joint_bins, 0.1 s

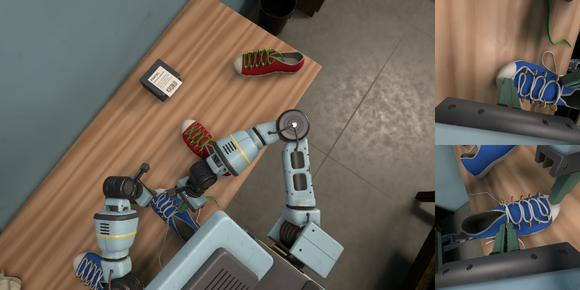R joints 139 53 -107 125 113 -43 -11, 427 -90 92, 1 66 -75, 95 -23 -19, 3. L joints 119 -5 -80 50 99 -99 -38, 548 -67 57, -30 -13 -95, -95 11 28, 0. Torso joints 313. Base. Camera 350 -181 1175, 10 -16 -98, -80 -60 1

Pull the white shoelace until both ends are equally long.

128 128 128 128 128 128 129 11 128 128 128 127 128 128 127 0 128 128 128 128
